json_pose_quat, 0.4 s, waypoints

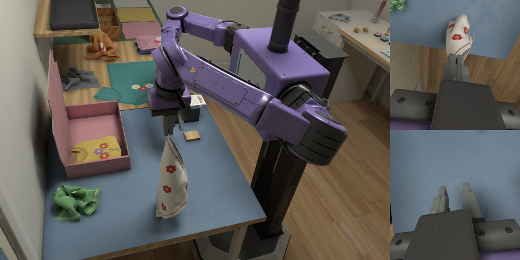R 362 -42 135, 2 63 -78, 100 -3 0, 25. L 460 196 346, 0 -10 -99, -100 2 0, 1. Base. Camera 631 826 896, -28 -71 -64, -95 31 7
{"right": {"position": [0.362, -0.042, 0.135], "rotation": [0.233, -0.676, -0.657, -0.239], "gripper": 0.025}, "left": {"position": [0.460, 0.196, 0.346], "rotation": [0.037, 0.698, -0.714, 0.037], "gripper": 0.001}, "base": [0.000, 0.000, 0.000]}

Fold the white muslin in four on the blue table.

{"right": {"position": [0.359, -0.045, 0.135], "rotation": [0.240, -0.670, -0.659, -0.246]}, "left": {"position": [0.463, 0.192, 0.355], "rotation": [0.038, 0.698, -0.714, 0.034], "gripper": 0.004}}
